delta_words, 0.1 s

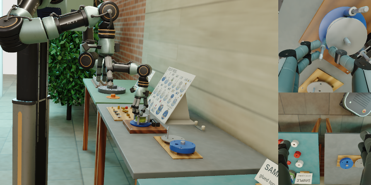R -106 170 1146, 3 100 0, -30 1 95, 126, tips 0 -75 146, 12 74 147, -12 74 147. L 32 424 1736, -5 100 -5, 67 7 74, 13, tips 0 16 145, 12 -15 147, -12 -14 147. Base. Camera 519, 1 18 98, 100 -7 0

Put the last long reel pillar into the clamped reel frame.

R right 0t500500500i500500500m500500500 L down 1 away 1 open 2t500503501i500500500m500500500 B500500500
